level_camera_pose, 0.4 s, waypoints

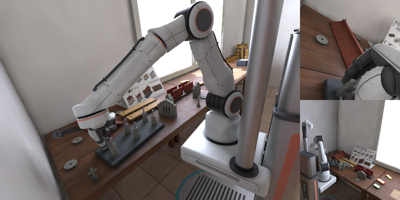R -262 392 526, -4 98 18, -33 -18 93, 18, tips 21 44 176, 34 82 178, 9 84 177, -14 61 79, -31 60 72. Base. Camera 1255, -5 38 92, 99 13 0
R435598382496598518467482593018t500500500i500500500m500500500r500500500l500500500 B500500500

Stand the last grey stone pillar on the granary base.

Rt500499500i500501500m500501500l501500500
